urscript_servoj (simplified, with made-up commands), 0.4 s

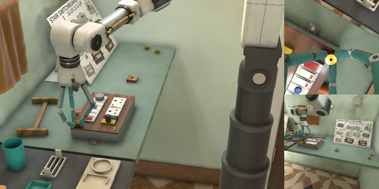R joints 58 18 -85 91 59 -86 74, 534 19 52, 0 0 -100, 100 -1 0, 16, tips 0 -15 198, 12 5 198, -13 10 199. Torso joints 518. Base. Camera 88 1057 779, 19 -85 -49, -98 -21 -1
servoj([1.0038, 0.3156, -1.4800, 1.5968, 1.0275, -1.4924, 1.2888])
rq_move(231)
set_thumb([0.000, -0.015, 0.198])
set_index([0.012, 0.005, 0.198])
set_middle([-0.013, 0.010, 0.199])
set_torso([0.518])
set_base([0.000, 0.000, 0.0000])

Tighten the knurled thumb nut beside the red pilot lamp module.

servoj([1.0040, 0.3190, -1.4789, 1.6006, 1.0286, -1.4962, 1.2909])
rq_move(225)
set_thumb([0.000, -0.017, 0.198])
set_index([0.015, 0.005, 0.199])
set_middle([-0.015, 0.011, 0.199])
set_base([0.000, 0.000, -0.0003])
